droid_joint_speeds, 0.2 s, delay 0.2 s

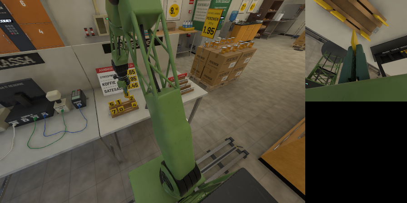R joints -6 26 120 0 34 -46, 699 68 220, 1 0 -100, 78 -62 0, 4. Torso joints 716. Base. Camera 13 159 760, 64 -31 -70, -44 -90 0

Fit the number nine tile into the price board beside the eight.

[0.32, -0.03, -0.04, 0.01, 0.06, 0.91, 1.00, 0.000, 0.000, 0.000, 0.00]
